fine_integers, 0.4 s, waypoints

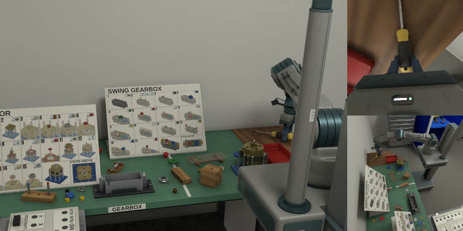R 695 -226 25, 2 4 -100, 62 -78 -2, 32. Base. Camera -1018 715 846, 91 -21 -36, -22 -97 2
69485,-22562,2483,-29364,-10266,-490,3183,0,0,0

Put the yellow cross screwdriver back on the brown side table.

69342,-22601,1401,-29514,-10268,-83,4845,1,0,3
